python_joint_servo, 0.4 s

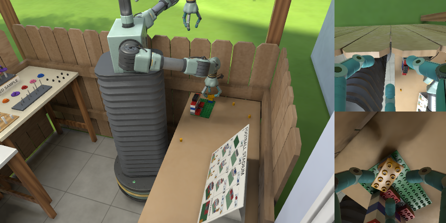R joints 77 -3 -110 65 -118 79 -43, 508 65 71, 0 0 -100, 3 -100 0, 54, tips 0 -35 136, 30 18 136, -30 18 136. L joints 110 54 -75 117 -122 146 21, 381 271 477, -1 0 -100, 99 17 -1, 60, tips 0 38 146, 33 -19 147, -33 -19 147. Torso joints 483. Base. Camera 247 -1236 1014, -3 77 -64, 100 -1 -5
right.servo_j([1.338, -0.051, -1.911, 1.130, -2.051, 1.387, -0.756])
right.gripper.move(0.054)
right.move_thumb(0.000, -0.035, 0.136)
right.move_index(0.030, 0.018, 0.136)
right.move_middle(-0.030, 0.018, 0.136)
left.servo_j([1.922, 0.945, -1.309, 2.037, -2.132, 2.544, 0.362])
left.gripper.move(0.060)
left.move_thumb(0.000, 0.038, 0.146)
left.move_index(0.033, -0.019, 0.147)
left.move_middle(-0.033, -0.019, 0.147)
torso.move(0.483)
base.move(0.000, 0.000, 0.000)

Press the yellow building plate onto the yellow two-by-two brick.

right.servo_j([1.317, -0.057, -1.916, 1.109, -2.057, 1.375, -0.746])
right.move_thumb(0.000, -0.036, 0.136)
right.move_middle(-0.031, 0.018, 0.136)
left.move_thumb(0.000, 0.037, 0.146)
left.move_index(0.033, -0.019, 0.146)
left.move_middle(-0.033, -0.019, 0.146)
